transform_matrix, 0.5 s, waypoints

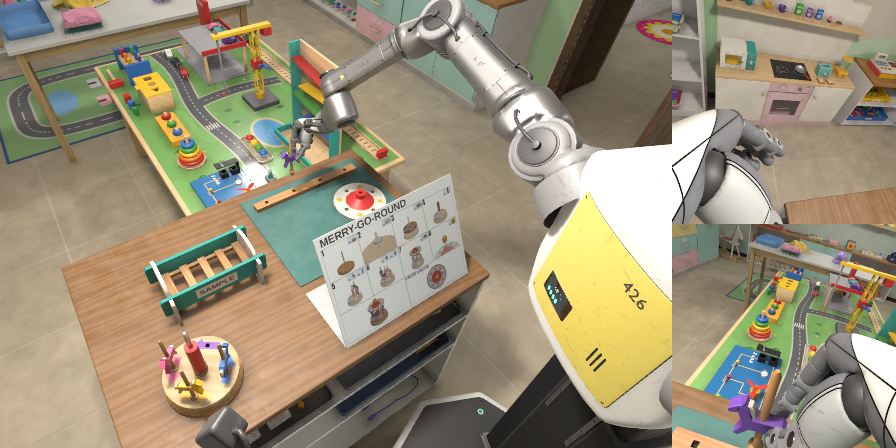R 465 -782 180, 33 11 -94, 34 -94 0, 0, tips 16 38 134, 18 60 136, 7 48 68, -11 46 61. L 657 137 559, 13 -73 -67, -86 -42 30, 104, tips 9 10 133, 25 -112 135, 7 -113 135, -11 -113 131. Base. Camera 540 265 1009, -13 -67 -73, -99 16 3
right matrix: 0.882 0.340 0.326 0.465 0.320 -0.940 0.113 -0.782 0.345 0.005 -0.938 0.180; gripper: 0.000; thumb: 0.016 0.038 0.134; index: 0.018 0.060 0.136; middle: 0.007 0.048 0.068; ring: -0.011 0.046 0.061
left matrix: 0.500 -0.857 0.126 0.657 -0.538 -0.421 -0.730 0.137 0.678 0.297 -0.672 0.559; gripper: 0.104; thumb: 0.009 0.010 0.133; index: 0.025 -0.112 0.135; middle: 0.007 -0.113 0.135; ring: -0.011 -0.113 0.131
base: 0.000 0.000 0.000

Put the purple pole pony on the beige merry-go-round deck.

right matrix: 0.928 0.161 0.336 0.519 0.152 -0.987 0.053 -0.599 0.340 0.002 -0.941 0.220; thumb: 0.018 0.052 0.129; index: 0.020 0.046 0.130; ring: -0.011 0.045 0.061
left matrix: 0.500 -0.857 0.126 0.658 -0.538 -0.421 -0.731 0.137 0.679 0.297 -0.671 0.559
